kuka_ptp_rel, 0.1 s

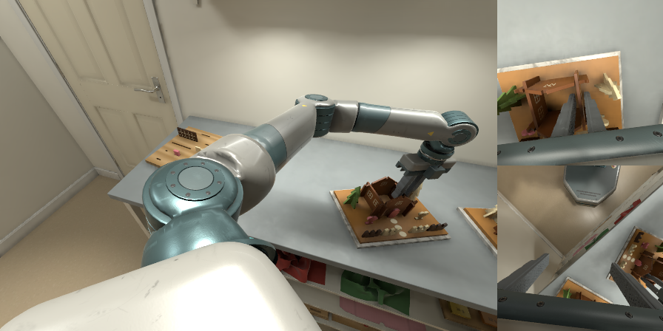R joints 104 17 -84 90 -76 100 -106, 601 -25 300, 0 0 -100, 0 100 0, 128. L joints 79 38 -80 77 -99 91 113, 711 298 66, 0 0 -100, 97 -26 0, 18. Torso joints 754. Base. Head 69 43. Camera 87 79 604, 26 68 -68, 93 -36 0

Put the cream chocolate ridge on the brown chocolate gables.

L: PTP_REL {A1 1.07, A2 0.26, A3 0.39, A4 0.57, A5 0.64, A6 1.28, A7 0.29}
